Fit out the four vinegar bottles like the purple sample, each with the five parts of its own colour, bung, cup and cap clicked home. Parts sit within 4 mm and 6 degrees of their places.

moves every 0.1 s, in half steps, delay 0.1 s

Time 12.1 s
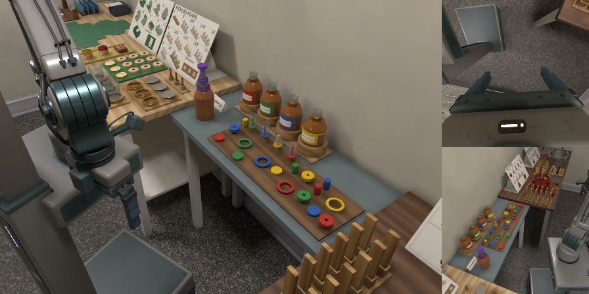C538 R446625360500600501582501442110e403527426

hold
B502500496
B506500485
B511500469
B516499454
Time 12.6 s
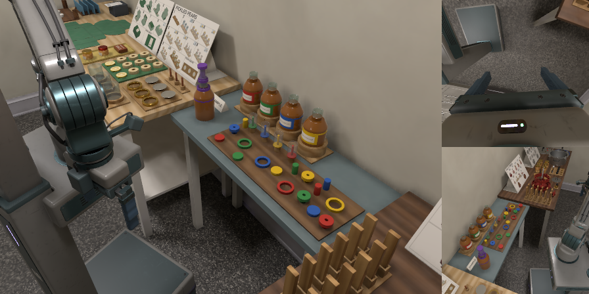C538 R444625359500600501579501439110e404527427

R498500499 B521499442
B525498434
B527498430
B527498428
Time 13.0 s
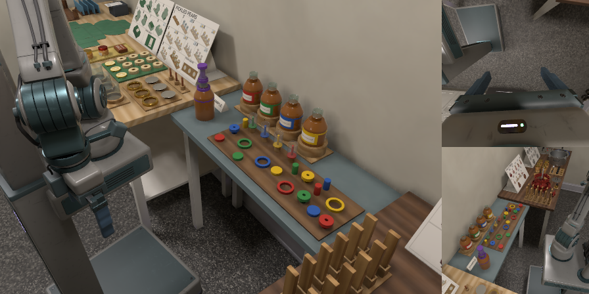C538 R432625357500600501564501423110e408527431

B527498430
B525498433
B522499442
B518499453
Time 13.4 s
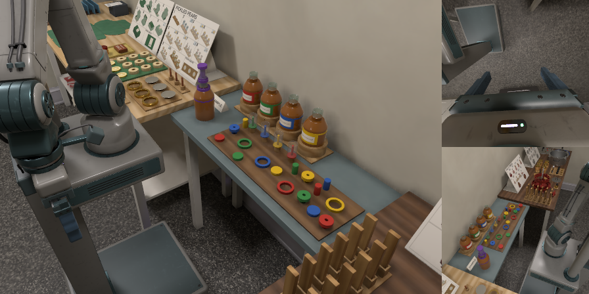C538 R423625357500600501548501412110e413527435

R500500500 B513499466
B508500479
hold
R501500498
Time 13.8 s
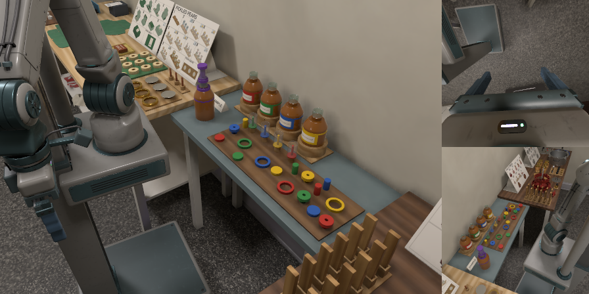C538 R420625358500600501544501410110e416527436

hold
hold
hold
R520510514500502500500
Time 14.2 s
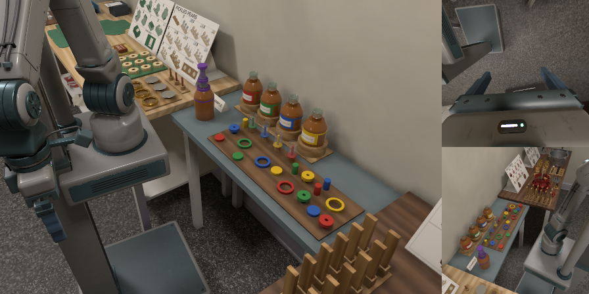C538 R421625358500600501544501410110e416527436

R541520531500504500500
R564530547500506500500
R576536555500508500500
R583540558500508500500
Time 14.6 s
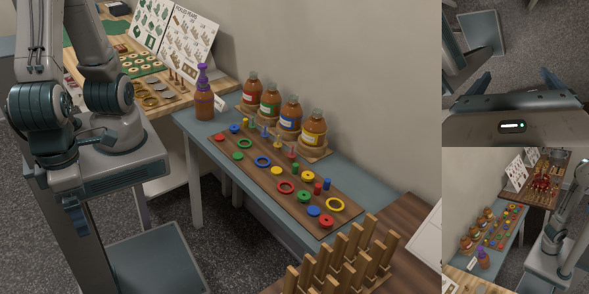C538 R435632368500600501539501408110e419526440

R584540561500508500464
R584540561500508500500
R584540561500508500500
R584540561501506498500
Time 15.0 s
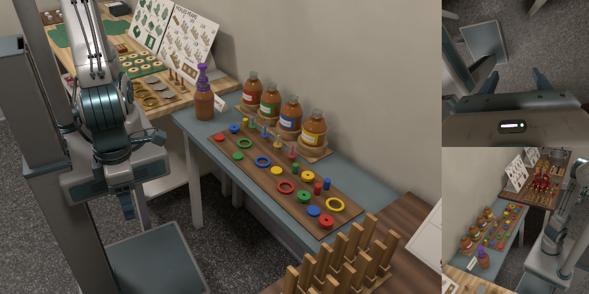C538 R451640380499600500534501406074e423525442

R584540561499506497500
R584540561499508497500
R584540561500508500500e526508475
R584540561500508500500
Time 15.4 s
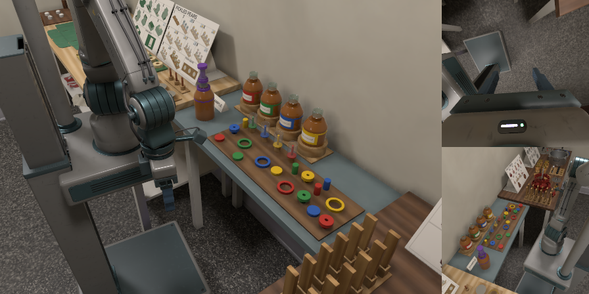C538 R471650395499600500528500404074e429527439

R584540561501508498500
R586540562501506498500
R586540562501506498500
R584540561501508498500
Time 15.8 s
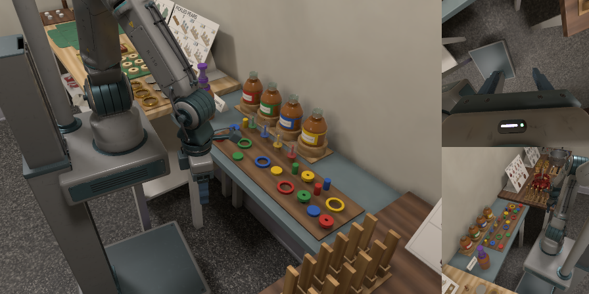C538 R490659408500600500523500403074e439530433

R584540561500508500500
R584540561500508500500
R586540562501508498500
R584540561501508498500
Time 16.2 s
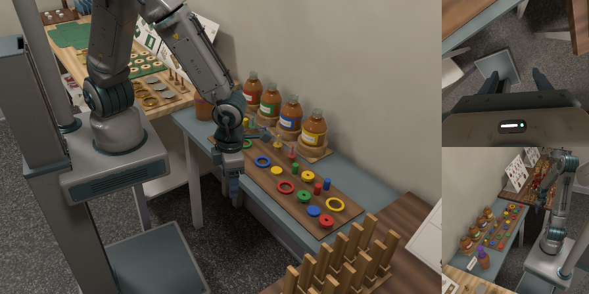C538 R506667420500600500518500402074e456536431

R583540563500508500500
R583540563500506500500
R584540561501506498500e573542515
R584540561499508497500e571546519
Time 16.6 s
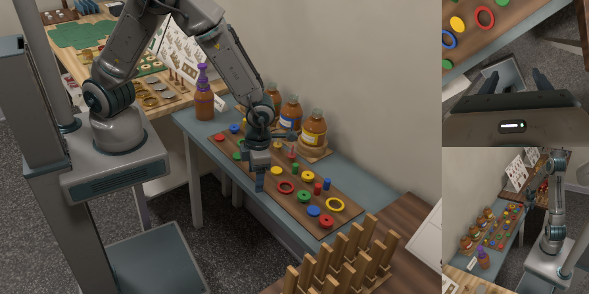C538 R524676433499600500513500401074e473545434

R582540560498508499500e570548525
R580546559500506500500e570554530
R578554555501506498500
R568564548
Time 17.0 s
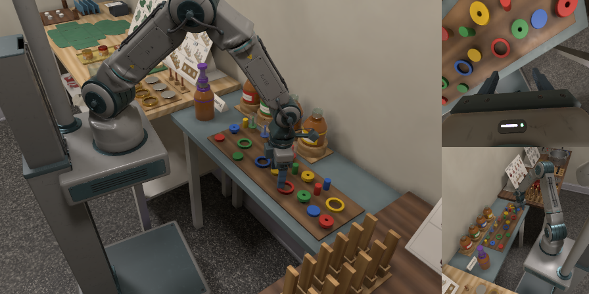C538 R543688447500600500507500400074e488557440

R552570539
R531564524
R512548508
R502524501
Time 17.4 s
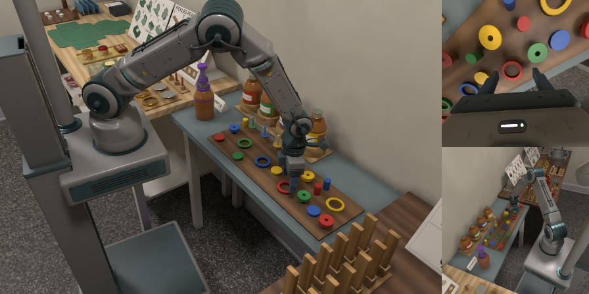C538 R549699451500600500507500400074e498569444

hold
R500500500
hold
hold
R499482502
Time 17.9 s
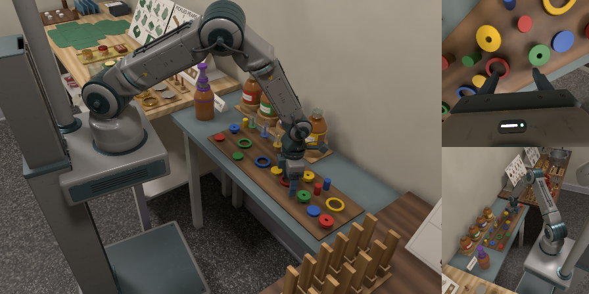C538 R549700451500600500507500400074e498569444

R500466504500498500500
R499468506500488500500
R501482507500478500500
R501492507500470500500
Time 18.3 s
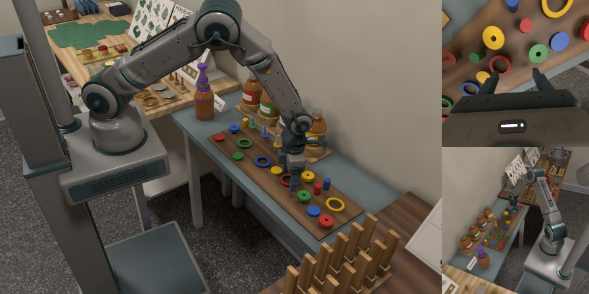C538 R549695452500600500513500401074e496565444

R501494507500466500491
R500496509500464500500
R500498509500462500500
R498498508499462502500
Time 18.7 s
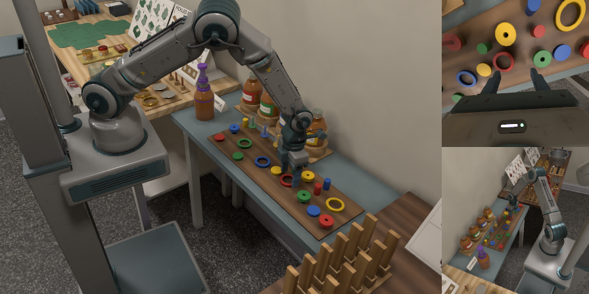C538 R549694454500600500538500407065e495565442

R498500508499462502500
R502502510500462500500
R501502507500464500500
R501502507500464500500
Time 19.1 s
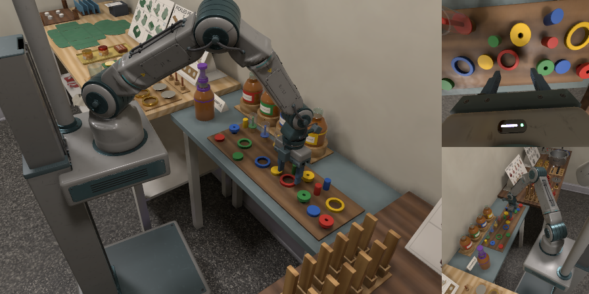C538 R549694456500600500563500422065e496566440

R500502509500462500500
R500504509500462500500e502510483
R499504506500464500500
R499506506500468500500
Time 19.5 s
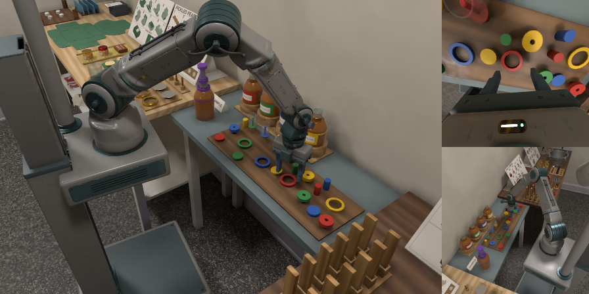C538 R549695458500600500582500443065e496568437

R500508509500474500500
R500516509500484500500
R501520507
R500514504
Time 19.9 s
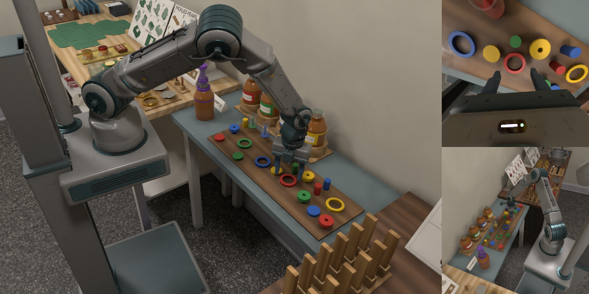C538 R549697459500600500590500457065e497571437

R501506503
hold
hold
hold
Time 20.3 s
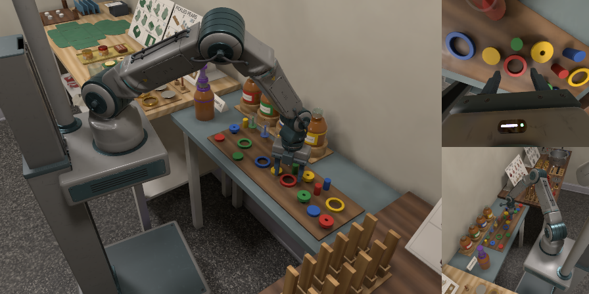C538 R549699460500600500590500457065e498571437

R499488502500512500500
R499478502500524500500
R499482502500530500500
R502492501500534500509
